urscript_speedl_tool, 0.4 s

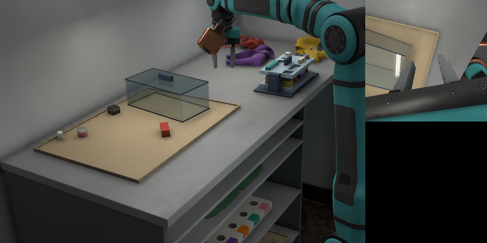R 106 566 1704, 1 100 0, 99 0 -14, 46. Base. Camera 735, -2 41 91, 100 6 0

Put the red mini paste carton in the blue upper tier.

speedl(in_tool([-0.197, -0.193, 0.055, 0.00, 0.01, -0.28]), a=5)
rq_move(149)
set_base([0.000, 0.000, 0.000])
